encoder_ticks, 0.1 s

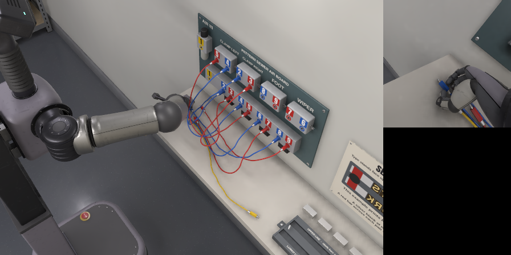R joints 91 25 48 86 39 18 -79, 552 1 -2, -7 30 -95, 97 22 0, 9, tips 14 24 90, 14 55 92, 5 36 62, -9 34 56. Torso joints 774. Base. Camera -62 -953 1269, 36 52 -77, 80 -60 -4
3088,2333,2592,3028,2493,2256,1152,9,14,24,90,14,55,92,5,36,62,-9,34,56,774,0,0,2048

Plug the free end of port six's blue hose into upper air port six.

3088,2333,2590,3027,2494,2254,1152,6,15,28,90,15,51,92,5,36,62,-9,34,56,774,0,0,2048
